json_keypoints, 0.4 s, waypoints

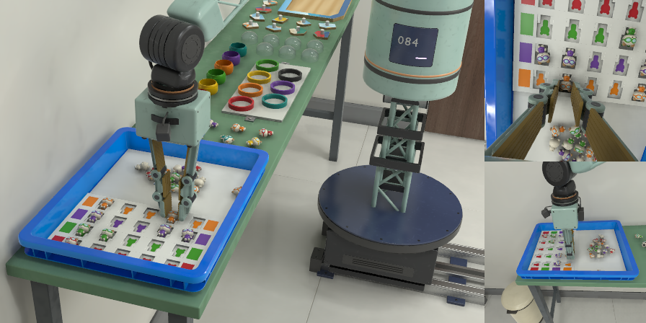R 1055 -375 38, 0 -1 -100, -1 -100 1, 25. Camera 2162 66 847, -83 -23 -51, -28 96 3
{"arm": {"points": [1055.2, -374.7, 157.9, 1055.4, -352.9, 37.8, 1055.1, -397.7, 38.0]}}

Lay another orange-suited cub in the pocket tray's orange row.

{"arm": {"points": [1053.7, -375.1, 164.0, 1055.4, -346.7, 44.0, 1055.0, -403.8, 44.1]}}
